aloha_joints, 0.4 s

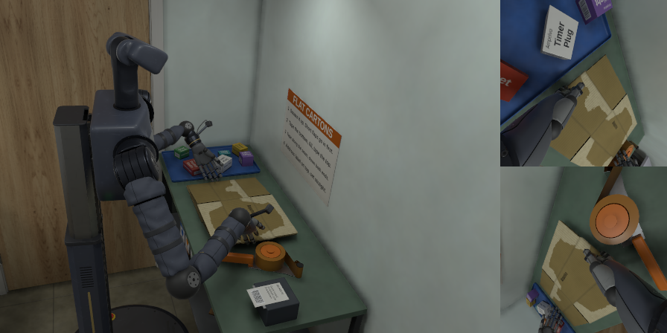R joints 20 34 -48 111 55 -49 129, 450 13 141, 9 99 -10, 36 -13 -92, 32, tips 55 104 74, 26 140 101, 5 162 90, -17 153 86, -39 121 88. L joints -10 26 38 90 77 -92 67, 400 404 113, 33 -94 -12, -34 -23 91, 32, tips 56 -104 74, 26 -141 101, 6 -160 93, -15 -152 89, -39 -121 88. Torso joints 770. Base. Camera 75 -1348 1153, 23 84 -50, 97 -22 8
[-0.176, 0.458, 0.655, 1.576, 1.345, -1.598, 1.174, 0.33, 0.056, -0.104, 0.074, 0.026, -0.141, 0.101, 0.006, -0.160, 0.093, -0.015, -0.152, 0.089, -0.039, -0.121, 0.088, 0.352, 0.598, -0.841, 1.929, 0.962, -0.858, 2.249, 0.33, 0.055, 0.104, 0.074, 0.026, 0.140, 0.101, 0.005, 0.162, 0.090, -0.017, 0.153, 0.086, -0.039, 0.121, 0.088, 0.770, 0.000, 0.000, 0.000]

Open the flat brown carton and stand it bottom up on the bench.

[-0.151, 0.444, 0.640, 1.514, 1.396, -1.622, 1.151, 0.16, 0.055, -0.104, 0.074, 0.026, -0.144, 0.097, 0.001, -0.146, 0.109, -0.021, -0.138, 0.104, -0.040, -0.123, 0.085, 0.351, 0.582, -0.842, 1.917, 1.021, -0.819, 2.215, 0.17, 0.056, 0.105, 0.074, 0.026, 0.143, 0.098, 0.003, 0.146, 0.110, -0.020, 0.136, 0.107, -0.040, 0.123, 0.085, 0.769, 0.000, 0.000, -0.001]
